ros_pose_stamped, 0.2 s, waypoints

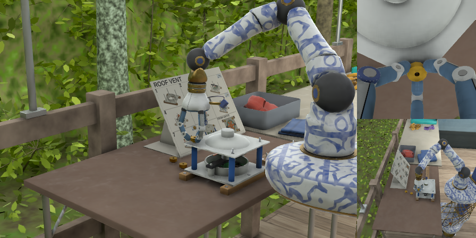R 483 -98 140, 1 7 -100, 34 94 7, 22, tips 0 -18 146, 18 10 146, -16 11 146. Base. Camera 44 1471 665, 29 -92 -27, -95 -30 0
pose: {position: {x: 0.4827, y: -0.0983, z: 0.1396}, orientation: {x: 0.170, y: 0.985, z: 0.037, w: 0.001}}
gripper: {position: 0.0222}
thumb: {thumb_x: 0.0000, thumb_y: -0.0178, thumb_z: 0.1461}
index: {index_x: 0.0177, index_y: 0.0096, index_z: 0.1465}
middle: {middle_x: -0.0160, middle_y: 0.0107, middle_z: 0.1460}
base: {forward: 0.0000, left: 0.0000, turn_left: 0.000}

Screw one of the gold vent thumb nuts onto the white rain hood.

pose: {position: {x: 0.4832, y: -0.0986, z: 0.1390}, orientation: {x: 0.559, y: 0.829, z: 0.031, w: -0.014}}
gripper: {position: 0.0081}
thumb: {thumb_x: 0.0000, thumb_y: -0.0077, thumb_z: 0.1419}
index: {index_x: 0.0047, index_y: 0.0029, index_z: 0.1398}
middle: {middle_x: -0.0055, middle_y: 0.0002, middle_z: 0.1401}
base: {forward: -0.0001, left: -0.0001, turn_left: 0.000}
